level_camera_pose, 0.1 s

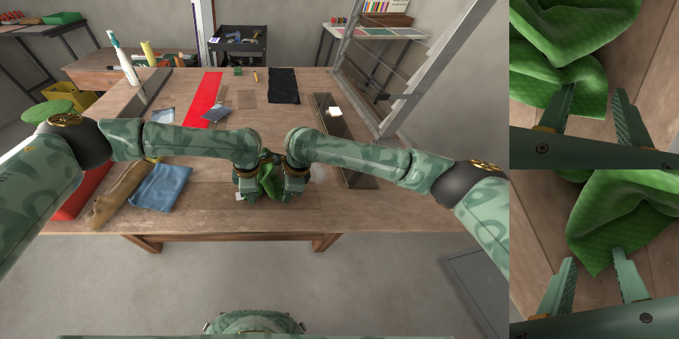R 99 477 300, -7 100 -1, 7 1 100, 38. L -9 477 299, 7 100 1, 3 1 -100, 39. Base. Head 0 50. Camera 496, 0 77 64, 100 0 0
R525619325493600499507501600038 L498619325507600501503501400039 B500500500 E500500

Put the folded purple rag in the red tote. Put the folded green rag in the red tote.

R525620325493600499507501600032 L498620325507600501503500400031
